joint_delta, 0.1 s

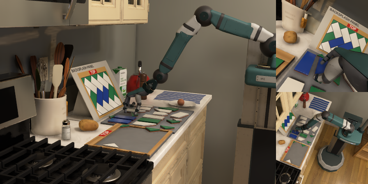R joints 82 63 90 -16 22, 180 -646 57, 24 -11 -96, -16 -98 7, 25, tips 15 19 124, 15 75 125, 6 44 74. Torso joints 852. Base. Camera 1913 9 540, -92 -33 -20, -34 94 3

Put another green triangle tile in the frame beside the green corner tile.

R545504464573362499t500500500i500500500m500500500 B500500500
